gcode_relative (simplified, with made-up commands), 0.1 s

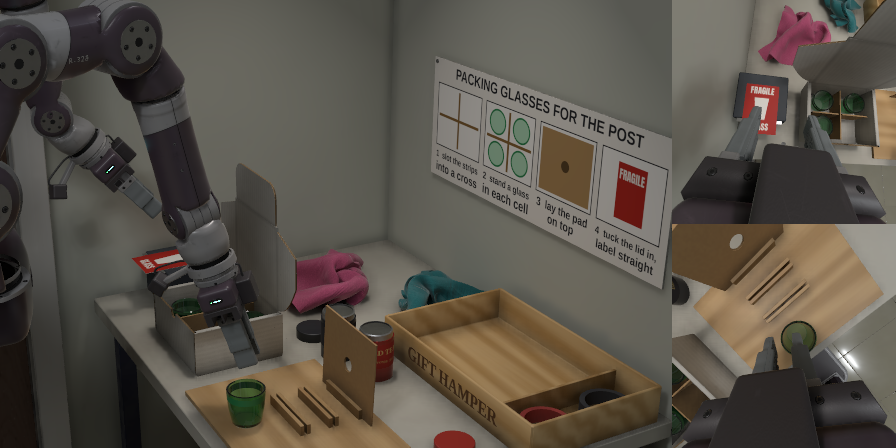R 431 -128 108, 27 -17 -95, -52 -85 0, 22. L 438 274 205, 65 -6 -75, -9 -100 1, 57. Base. Camera -139 -1389 838, 46 81 -36, 87 -49 1

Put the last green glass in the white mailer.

T1 G91 G1 X1.6 Y0.2 Z-8.6
